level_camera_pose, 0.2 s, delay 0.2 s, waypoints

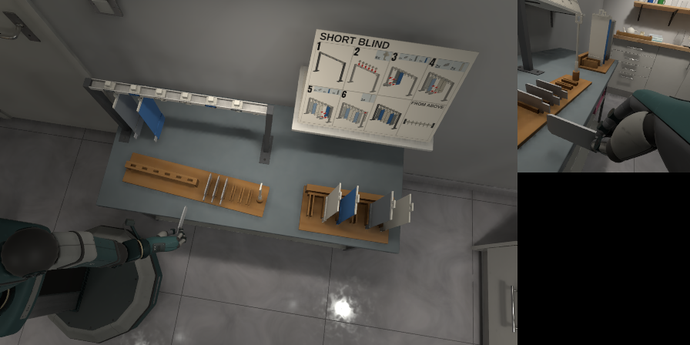R -268 1253 140, 19 84 50, 97 -8 -24, 0, tips 15 42 124, 21 54 125, 4 53 125. Base. Camera 1316, 1 96 27, 100 -1 0
R433813285519584550597492476000t500500500i500500500m500500500 B500500500

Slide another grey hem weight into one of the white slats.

R433813285519584550597493476000t506541474i498473484m501483490 B576500500
